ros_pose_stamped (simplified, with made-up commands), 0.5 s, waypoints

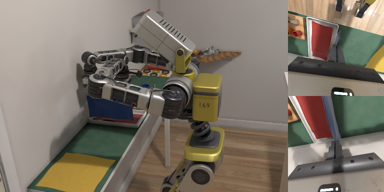R 524 -59 174, 4 -8 -100, -1 100 -8, 2. L 350 -59 174, 0 -8 -100, -1 100 -8, 2. Base. Camera -223 1370 856, 29 -87 -40, -95 -30 -4
right_pose: {position: {x: 0.5243, y: -0.0588, z: 0.1737}, orientation: {x: -0.008, y: 0.999, z: -0.041, w: 0.018}}
right_gripper: {position: 0.0019}
left_pose: {position: {x: 0.3504, y: -0.0594, z: 0.1735}, orientation: {x: 0.006, y: -0.999, z: 0.042, w: 0.003}}
left_gripper: {position: 0.0020}
base: {forward: 0.0000, left: 0.0000, turn_left: 0.000}

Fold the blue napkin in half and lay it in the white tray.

right_pose: {position: {x: 0.5258, y: -0.1169, z: 0.1723}, orientation: {x: -0.005, y: 0.998, z: -0.065, w: 0.019}}
right_gripper: {position: 0.0036}
left_pose: {position: {x: 0.3514, y: -0.1186, z: 0.1730}, orientation: {x: 0.006, y: -0.998, z: 0.066, w: -0.001}}
left_gripper: {position: 0.0039}
